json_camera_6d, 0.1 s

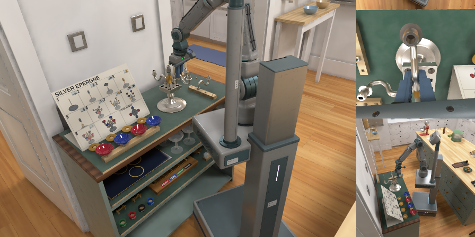R 4 -229 1458, -3 78 63, -65 46 -60, 11. Base. Camera 839, -7 -83 -55
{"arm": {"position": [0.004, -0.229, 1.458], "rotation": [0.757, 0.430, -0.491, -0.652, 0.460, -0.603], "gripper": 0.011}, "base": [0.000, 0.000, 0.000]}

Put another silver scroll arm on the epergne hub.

{"arm": {"position": [-0.010, -0.219, 1.463], "rotation": [0.704, 0.466, -0.537, -0.710, 0.426, -0.561], "gripper": 0.000}, "base": [0.000, 0.000, 0.000]}
